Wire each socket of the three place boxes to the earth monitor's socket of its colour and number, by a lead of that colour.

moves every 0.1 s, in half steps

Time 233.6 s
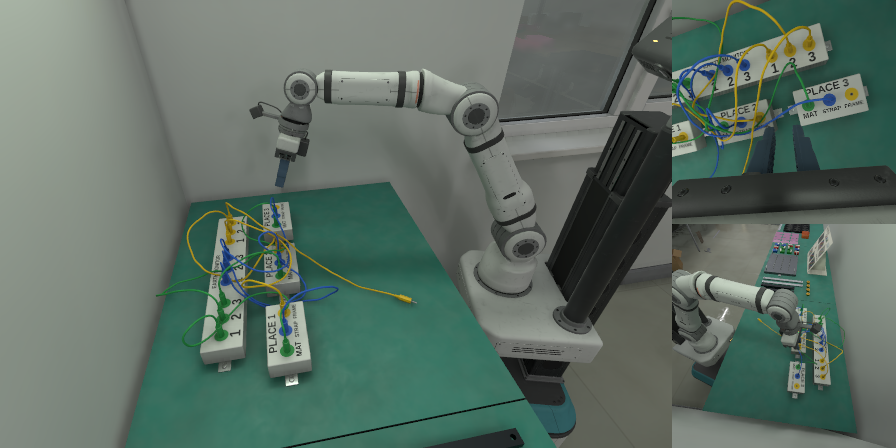C536 R466606442473596489500511599020e572563445

R589510432494508467500
R591510432494508467500
R591512434496510468500
R591514432496510468500
R589516432496510468500
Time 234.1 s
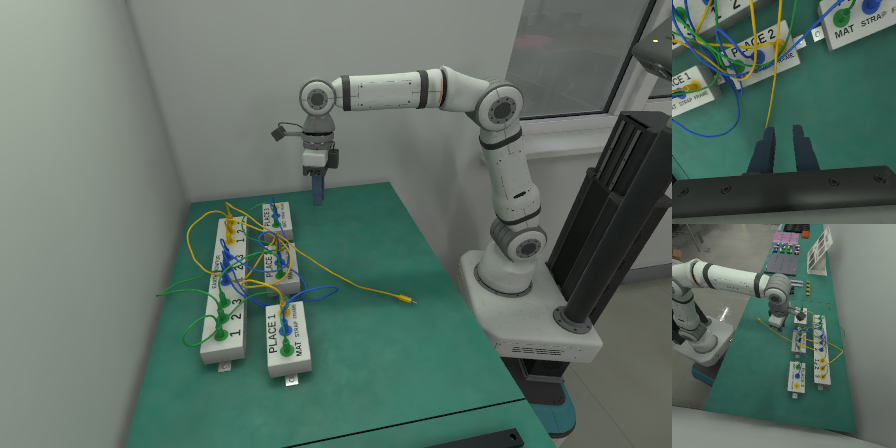C536 R490609424500599486513513598020e581558440

R589518434494510467500
R589518434494508467500
R589522434496508468500
R587526433496510468500
R586530435494510467500
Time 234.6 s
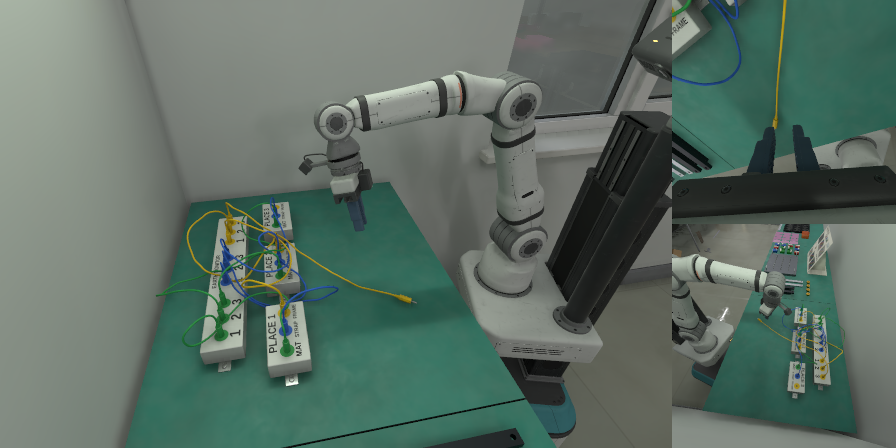C536 R514614406527594481525512596020e587556436

R584536437493510469500
R579546439495510470500
R574558444496510468500
R561574453494510467500
R548588465493510469500
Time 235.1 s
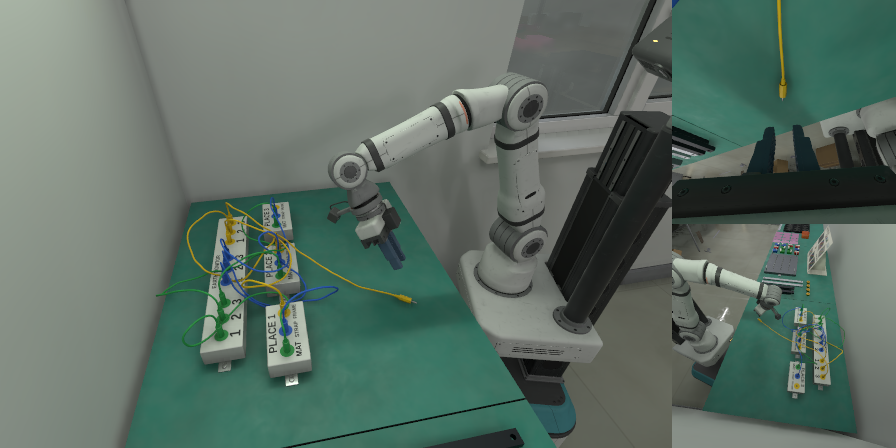C536 R533630392550582473537508593020e589556433

R531588477495510470500
R516576487495510470500
R505556495496508474500
R502536500497506481500
R500520500499504489500
